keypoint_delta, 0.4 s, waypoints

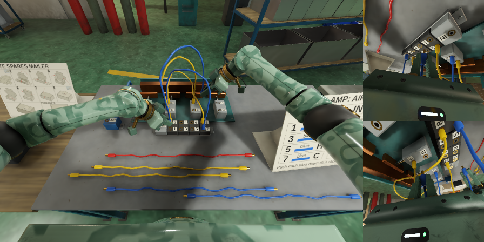R 100 410 486, -57 81 14, -26 -1 -97, 14. L -56 457 358, 50 81 29, -50 0 86, 14. Base. Head 0 52. Camera 573, 0 78 62, 100 0 0

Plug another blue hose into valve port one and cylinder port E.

R469548488498500491505501518 L499525514504501487490502511 B500500500 E500500
